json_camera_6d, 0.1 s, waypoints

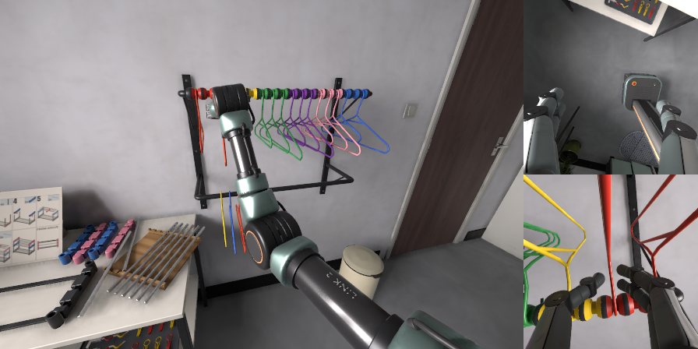R -136 -210 655, -27 -18 94, -96 4 -27, 16, tips 0 -17 145, 12 16 147, -12 16 147. L -494 280 80, 0 92 39, 87 -20 46, 126, tips 0 75 145, 12 -74 147, -12 -74 147. Base. Head -30 23. Camera 642, 0 -92 -39
{"right": {"position": [-0.136, -0.210, 0.655], "rotation": [-0.008, 0.982, 0.190, -0.962, 0.044, -0.270], "gripper": 0.016, "thumb": [0.000, -0.017, 0.145], "index": [0.012, 0.016, 0.147], "middle": [-0.012, 0.016, 0.147]}, "left": {"position": [-0.494, 0.280, 0.080], "rotation": [-0.502, -0.338, 0.796, 0.865, -0.200, 0.460], "gripper": 0.126, "thumb": [0.000, 0.075, 0.145], "index": [0.012, -0.074, 0.147], "middle": [-0.012, -0.074, 0.147]}, "base": [0.000, 0.000, 0.000], "head": [-0.525, 0.402]}

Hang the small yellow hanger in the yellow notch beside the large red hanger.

{"right": {"position": [-0.110, -0.189, 0.614], "rotation": [-0.008, 0.982, 0.188, -0.962, 0.044, -0.268], "gripper": 0.016, "thumb": [0.000, -0.017, 0.145], "index": [0.012, 0.017, 0.147], "middle": [-0.012, 0.016, 0.147]}, "left": {"position": [-0.494, 0.280, 0.080], "rotation": [-0.502, -0.339, 0.796, 0.865, -0.199, 0.461], "gripper": 0.126, "thumb": [0.000, 0.075, 0.145], "index": [0.012, -0.074, 0.147], "middle": [-0.012, -0.074, 0.147]}, "base": [0.000, 0.000, 0.000], "head": [-0.520, 0.404]}
